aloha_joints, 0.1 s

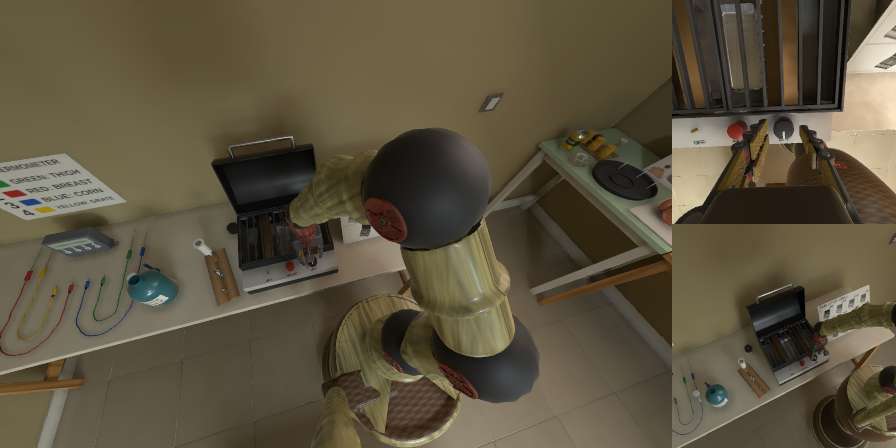R joints -23 -9 42 113 -1 33 27, 393 152 180, 1 -1 -100, -6 -100 1, 50. Torso joints 325. Base. Camera 43 173 942, 50 -17 -85, -31 -95 0
[-0.400, -0.152, 0.736, 1.973, -0.016, 0.577, 0.470, 0.38, 0.325, 0.000, 0.000, 0.000]

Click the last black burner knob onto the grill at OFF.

[-0.353, -0.232, 0.682, 1.995, -0.024, 0.619, 0.289, 0.41, 0.325, 0.000, 0.000, 0.000]
